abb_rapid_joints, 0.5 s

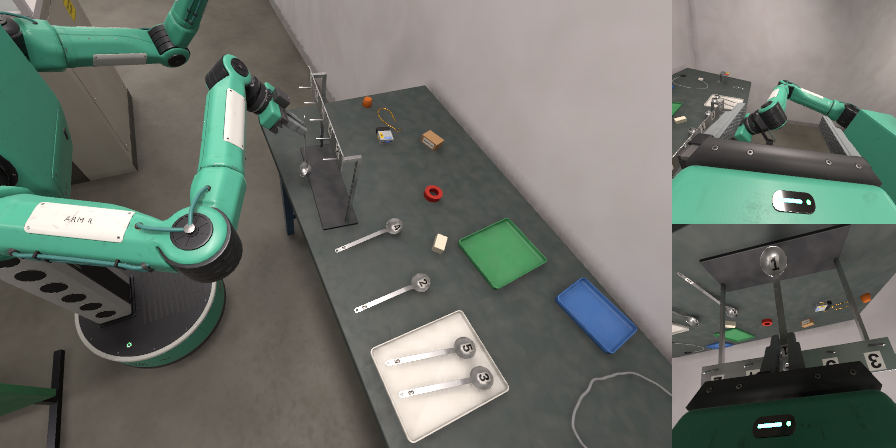R joints 91 31 -84 106 -133 88 -99, 694 -111 245, 71 -9 -70, 13 99 1, 11. L joints 68 24 -23 91 -57 78 -27, 574 73 500, -20 -98 -7, -97 20 11, 110. Torso joints 636. Base. Camera 501 -713 773, 27 47 -84, 92 -38 8
T_ROB_R: MoveAbsJ [90.6,31.4,-83.7,105.6,-133.0,88.0,-99.4], vmax, fine, tool0;
T_ROB_R: g_MoveTo 11.0;
T_ROB_L: MoveAbsJ [68.1,23.6,-22.8,91.3,-56.8,78.2,-26.8], vmax, fine, tool0;
T_ROB_L: g_MoveTo 110.0;
Set_torso [636.5];
Set_base [0.0,0.0,0.0];

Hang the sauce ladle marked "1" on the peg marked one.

T_ROB_R: MoveAbsJ [89.9,31.3,-84.2,104.6,-133.8,86.9,-99.7], vmax, fine, tool0;
T_ROB_R: g_MoveTo 0.0;
